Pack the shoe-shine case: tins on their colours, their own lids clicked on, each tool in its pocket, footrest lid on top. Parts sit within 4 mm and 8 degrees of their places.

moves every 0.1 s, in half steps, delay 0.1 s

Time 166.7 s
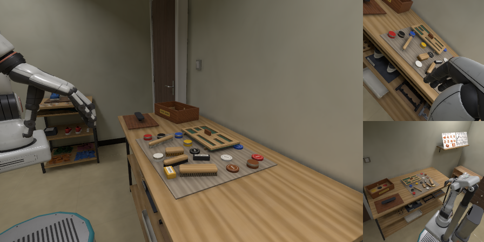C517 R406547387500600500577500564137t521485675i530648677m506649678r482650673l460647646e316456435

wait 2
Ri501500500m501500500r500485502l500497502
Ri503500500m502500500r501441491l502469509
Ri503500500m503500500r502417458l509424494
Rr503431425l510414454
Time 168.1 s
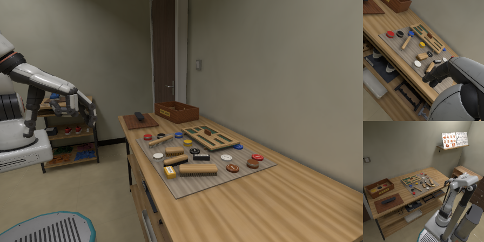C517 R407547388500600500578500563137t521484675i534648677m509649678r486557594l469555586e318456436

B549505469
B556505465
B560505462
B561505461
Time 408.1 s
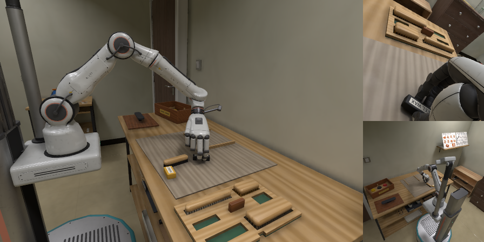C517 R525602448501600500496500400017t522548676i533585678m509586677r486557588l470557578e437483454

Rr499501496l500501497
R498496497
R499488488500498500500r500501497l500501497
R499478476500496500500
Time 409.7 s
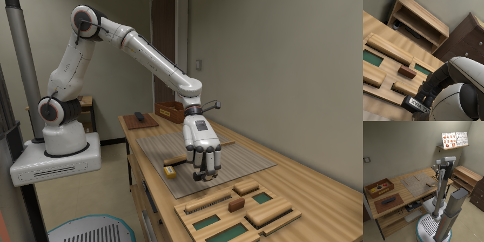C517 R522587386500600501530501405017t522547676i533585678m509586678r485560580l469560572e420467428

R492516389496484498500
R492526406499486498500
R494536429499490498500
R496542455498494497500
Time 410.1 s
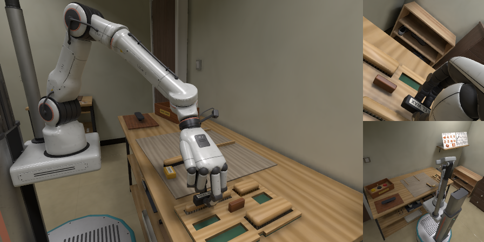C517 R520590362500600501542501409017t522547676i533585678m509586678r485560580l469560572e420469418

R499536478
R498524494
R498512501
hold
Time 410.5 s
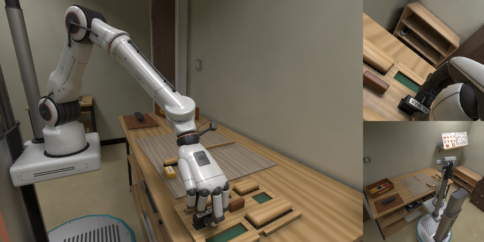C517 R520598355500600501545500411017t522547676i533585678m509586678r485560580l469560572e424472414

hold
hold
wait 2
R498496501
hold
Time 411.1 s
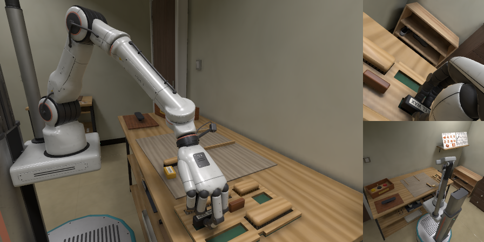C517 R520599355501600500544500410017t522547676i533585678m509586678r485560580l469560572e424472414

hold
hold
R502500499512500503500
R502500496525500506500
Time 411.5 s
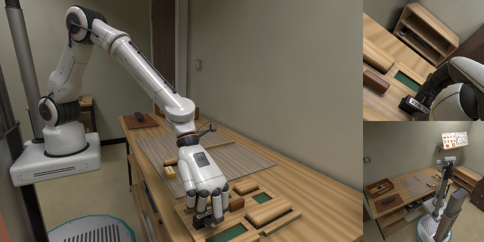C517 R520598355500600501545501410017t522547676i533585678m509586678r485560580l469560572e424472414

R502502496520500503500
R502506499
R498504497
R495500494
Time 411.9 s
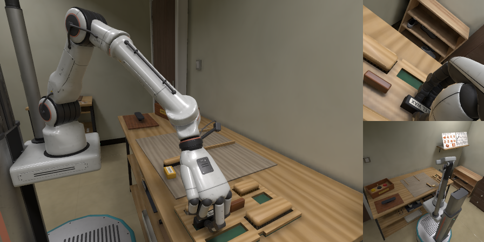C517 R520600355498599512545512411017t522547676i533585678m509586678r485560580l469560572e425474411

R495500496492500499500
R496502505483500498500
R497502512480500497500
R497500512482500496500
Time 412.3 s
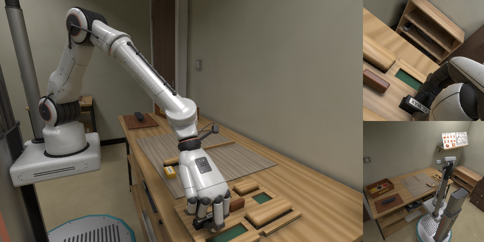C517 R520600354499600504544504411017t522547676i533585678m509586678r485560580l469560572e425473412

R499500508
R500500503497500500500
R498500501
hold
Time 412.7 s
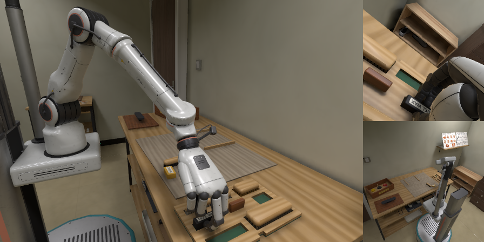C517 R520601355501600498544498410017t522547676i533585678m509586678r485560580l469560572e425473414

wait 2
Rt501509498i499495499m500495498
Rt500501500i500499500m500499500
Rt500499500i500501500m500501500
Rt500499500i500502500m500502500
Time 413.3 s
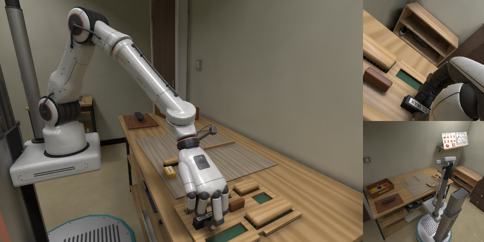C517 R520601355501600498544498410018t522546677i533586678m509586678r485560580l469560572e425473414

Rt500498500i500502500m500502500
Rt500498500i500502500m500502500
Rt500495500i500504500m500504500r500498503l500499502
Rt500494500r500498509l501497507
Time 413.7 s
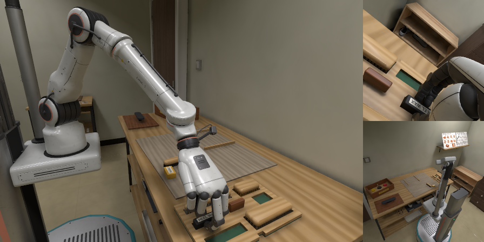C517 R520601355500600498544498410022t522545676i533588678m509589678r485560580l469560572e425473414

Rt500494500l501498505
Rr500499505l501498507
Rr500500503l500500504
Rr500500503l500500502
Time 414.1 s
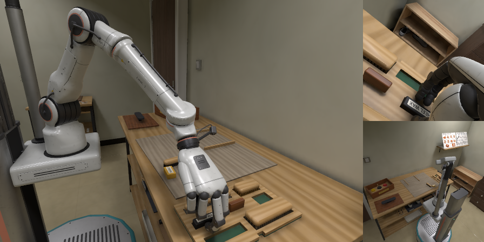C517 R520601355500600498544498410031t521539676i533591678m509592678r486558588l469557579e425473414

Rr500500503l501500502
Rr500500503
Rr500500503l501500502
R498492501t499495501i500505500m500504500l500499502
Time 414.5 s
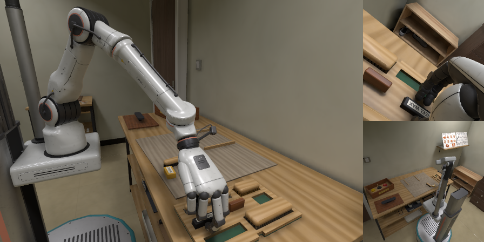C517 R520601355500600498544498410032t521539676i533591678m509592678r486557592l470556583e425473414

R496478505
R493464520t500498501
R485452544500498500500t500501500l501500500
R479450566
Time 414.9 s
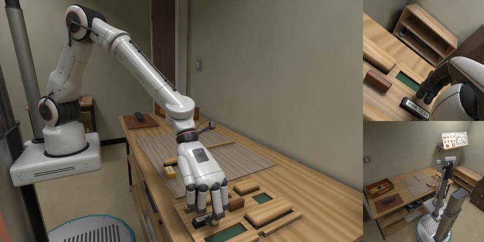C517 R519596358501600498545498411040t521535677i533596678m509596678r486557594l469555584e423471416

R475458584500496500500
R471470594
R469478598501496502500
R468484601504496502500
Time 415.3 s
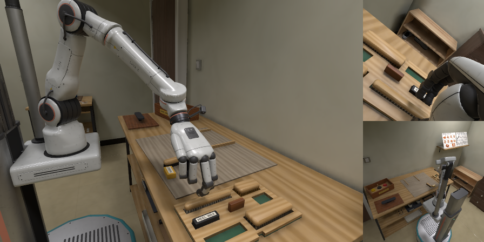C517 R513587377501600497547497412039t521536677i533596678m509596678r486557594l470556584e413464424

R468488601504496502500
R468494601
R468498601503496500500
R468500601504494502500
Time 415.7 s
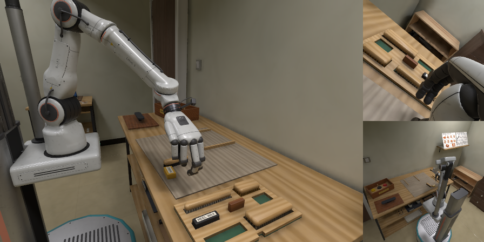C517 R507585399502600498549497413039t521536677i533596678m509596678r486557594l470556584e404460431

R468504601
R468510601502496503500
R468514601503496500500
R473518590504496502500
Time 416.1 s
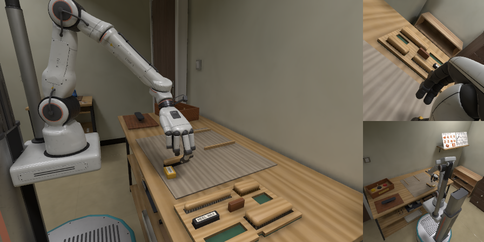C517 R500586421502600498552498414039t521536677i533596678m509596678r486557594l470556584e398459436

R478524577
R482528556504498502500
R490526533
R495516514
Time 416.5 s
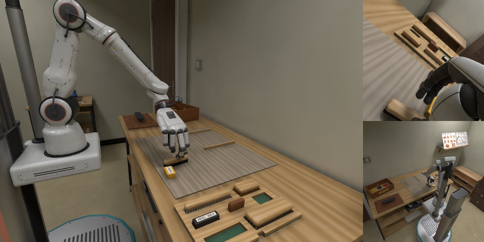C517 R496592436501600499553499415039t521536677i533596678m509596678r486557594l470556584e399459440

R498508504
hold
hold
R499498498
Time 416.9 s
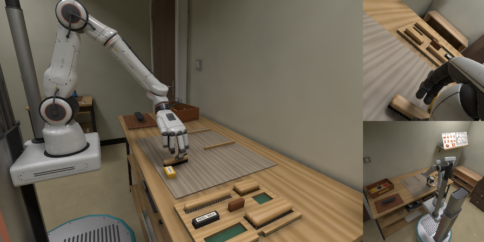C517 R496594437501600500553500415039t521536677i533596678m509596678r486557594l470556584e401459441

hold
hold
R500500497
hold
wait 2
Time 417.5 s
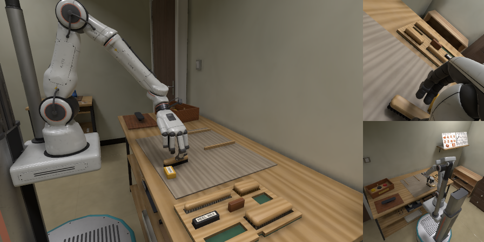C517 R496594437501600501553500415039t521536677i533596678m509596678r486557594l470556584e401459441

R497512500
R496526498499498498500
R499532498
R499526498
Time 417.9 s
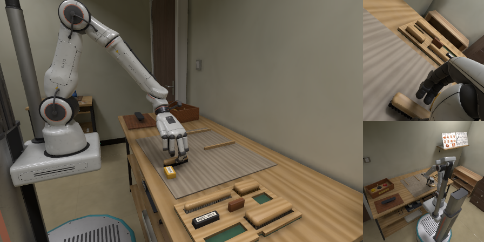C517 R496597437501600500554499416039t521536677i533596678m509596678r486557594l470556584e402460441

R497514500
hold
hold
hold
Rt500505500i500496500m500497500
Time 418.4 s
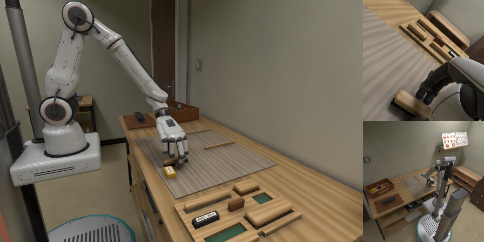C517 R495600437502600500554499416039t521536677i533596678m509596678r486557594l470556584e405461442

Rt500507500i500493500m500494500
hold
Rt500506500i500493500m500494500
Rt500506500i500493500m500494500
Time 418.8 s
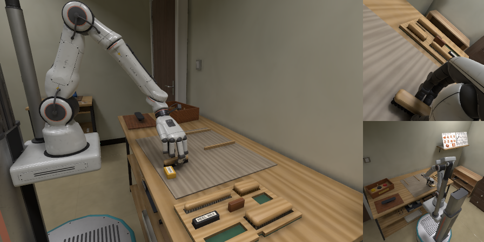C517 R495600437502600500554499416027t521542677i533590679m509590678r486557594l470556584e405461442

Rt500502499i500498499m500499499
Rt501509497i499496498m499497498r500500498l500500499
Rt502517495i499493497m499494497r500500496l500500496
Rt502521494i499490497m499491497r500500496l501501496
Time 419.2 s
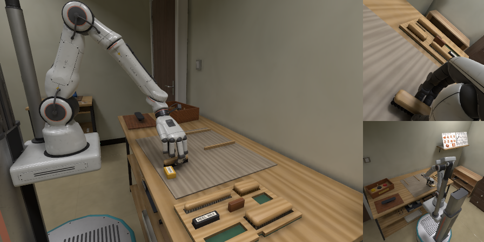C517 R495600437502600500554499416024t521543677i534588678m509589678r486557593l470556584e405461442

Rt502519494r500500496l501501496
Rt502519494r500500496l501501497
Ri498489497r500501496l501501497
Rm500491496r500501496l500501497
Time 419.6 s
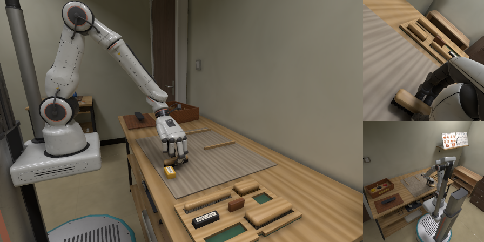C517 R495600437502600500554499416023t521545676i534588678m509589678r486557587l470557579e405461442

R499496498
R499484498r500501496l500501497
R500468500
R500446500r500501496l500501497
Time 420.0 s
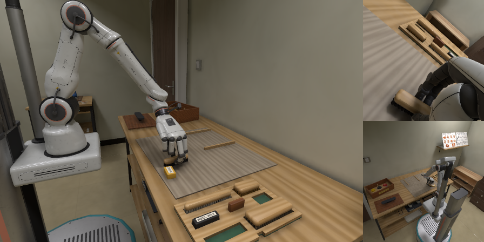C517 R495598437502600500554499416023t521544676i534588678m509588678r486558583l469558575e404460442

R500434497
R503438488r499502498
R510452473
R521460444501502502500
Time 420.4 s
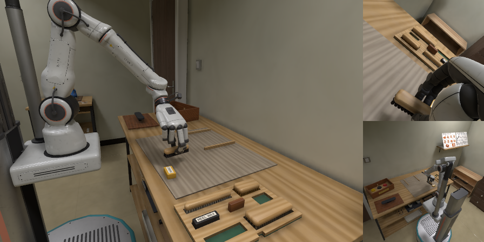C517 R496585435502600500554499416023t521544676i534588678m509588678r486560580l469559573e395458439

R533464418500504500500
R540472397500504500500
R542480389500504500500
R544486385497506500500
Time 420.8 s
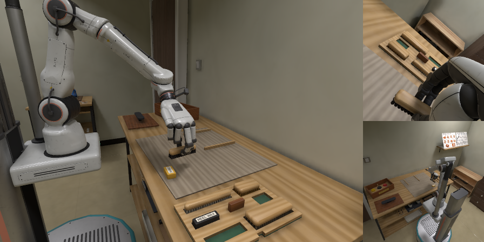C517 R503578416501600501552501415023t521544676i534588678m509588678r485560580l469559573e395458436

R544492382
R544498385498504497500
R542502383498506497500
R544508385
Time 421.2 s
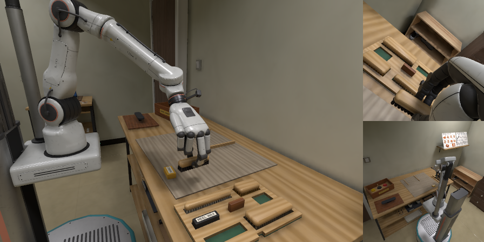C517 R513577391500600501549501413023t521544676i534588678m509588678r485560580l469559573e403460431

R545514386496504498500
R543520388496506498500
R542526389
R541538394498504497500
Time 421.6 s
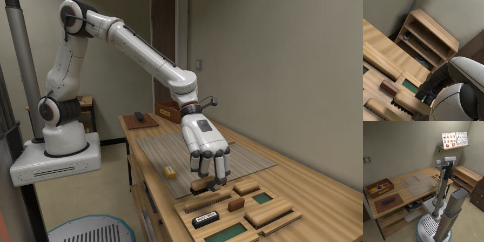C517 R523581365500600501546501411023t521544676i534588678m509588678r485560580l469559573e416466422

R535546404498504497500
R526552431498504497500
R518552454
R509542478
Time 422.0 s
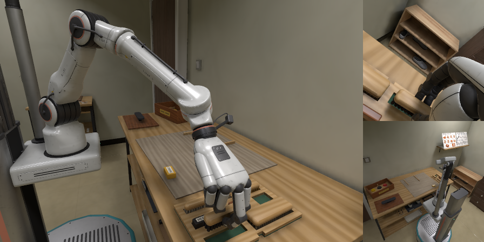C517 R530591347500600501544501410023t521544676i534588678m509588678r485560580l469559573e427475411

R502528493
R498512501
hold
R500498503
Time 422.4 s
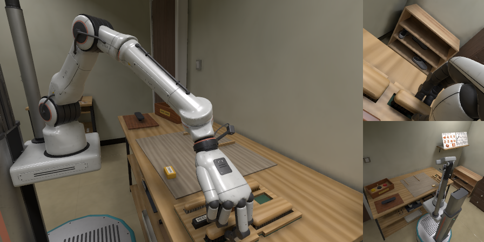C517 R531596345501600500544500410023t521544676i534588678m509588678r485560580l469559573e431479409

hold
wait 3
R497496502
hold
hold
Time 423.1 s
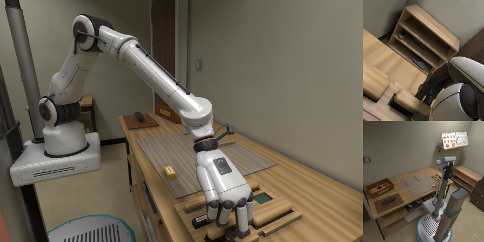C517 R531597345501600500544499410023t521544676i534588678m509588678r485560580l469559573e431479409

hold
R497504502500502500500
R497510502499504498500
R498516501
R498518501
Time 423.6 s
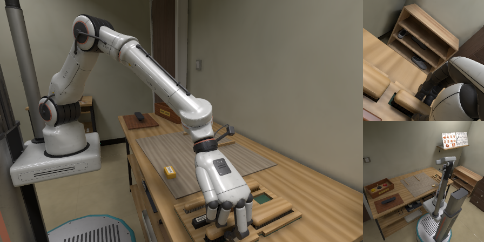C517 R531598345502600500543499410023t521544676i534588678m509588678r485560580l469559573e431479409

R498512501
hold
hold
Rt501514497i499492498m500494498
Rt500505499i499497499m500498499
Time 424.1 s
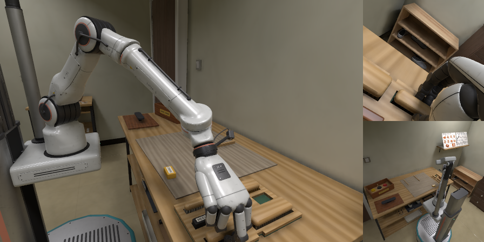C517 R531601345502600499542499409023t521544676i534588678m509588678r485560580l469559573e432480409

R498496501t500499500i500501500m500501500
Ri500502500
Rt500499500i500502500m500502500
Rt500498500i500502500m500502500
Rt500495500i500506500m500505500r500499502l500499502
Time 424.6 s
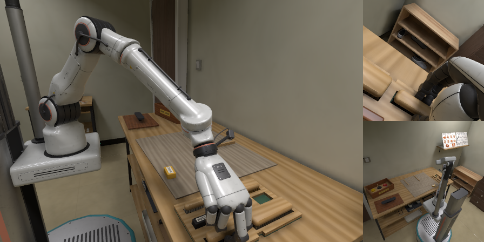C517 R531600345502600499542499409027t521542677i534590678m509590678r485560580l469559573e432480409

Rr500498506l500500504
Rt500498500i500503500r500499505l500499505
R498496501i500501500r500498509l500499505
R497486502t501494500i500506500m500506500l502496505
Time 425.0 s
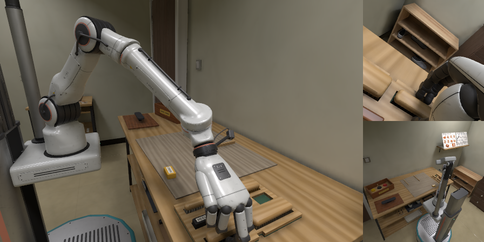C517 R531600345502600499542499409037t521537677i534595678m509595678r486559585l468559576e432480409

R495474506t501489500i500511500m500512500r500499507l502498504
R487470522t500484500i500515500m500516500r500500503l501498504
R474470542r500500502
R461472564501502502500l500500502
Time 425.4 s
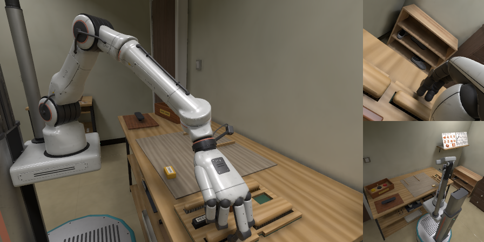C517 R530596347502600499542499409058t521527677i534606679m509607678r486557593l470555582e430477410

R452476579501504502500
R448482587
R444486589501502502500
R444488589501504502500
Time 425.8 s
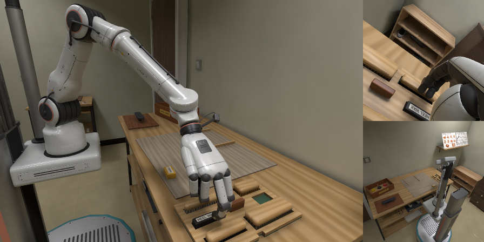C517 R521591363502600499541498409070t521521677i534612679m509612678r486557594l469555584e421469419

R446490588
R447494590502502503500
R446496588502504503500
R444498589
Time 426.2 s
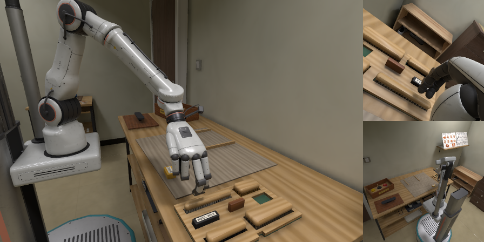C517 R509589382503600499539498408070t521521677i534612679m509612678r486557594l469555584e410462427

R446502591502502503500
R447506590502502503500
R448512584502502503500
R455518574502502503500
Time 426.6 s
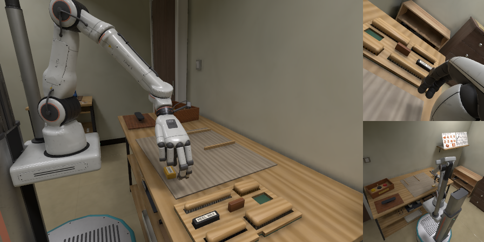C517 R498590402502600498536498407070t521521677i534612679m509612678r486557594l469555584e401459433

R466522558504502502500
R478522537
R488518517
R495512506502500503500
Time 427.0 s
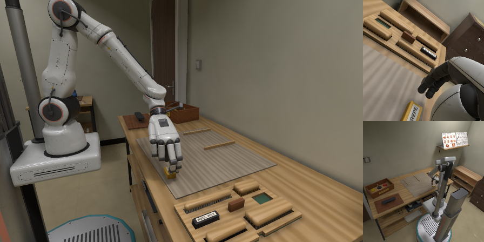C517 R490594415502600499535498406070t521521677i534612679m509612678r486557594l469555584e399459436

R498504501
hold
hold
hold
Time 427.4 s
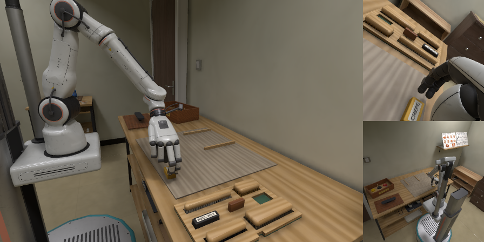C517 R489595416501600500535500406070t521521677i534612679m509612678r486557594l469555584e400459437

hold
R499500498
R500500497
hold
R500500500
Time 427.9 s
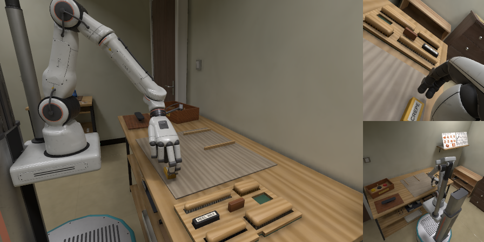C517 R489596415501600500535500406070t521521677i534612679m509612678r486557594l469555584e400459436

hold
hold
R500512500
R500526500
R500528500
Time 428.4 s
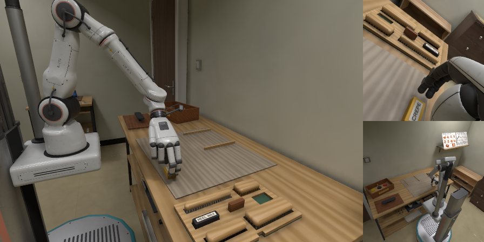C517 R490598415501600500535500406070t521521677i534612679m509612678r486557594l469555584e401459437

R500524500
R500514500
R497504500
hold
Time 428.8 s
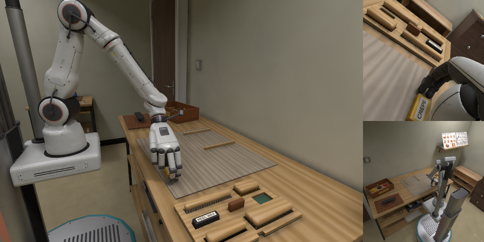C517 R490602416501600500535500406070t521521677i534612679m509612678r486557594l469555584e405461437

hold
Rt500505500i500496500m500497500
Rt500507500i500494500m500495500
Ri500494500m500495500
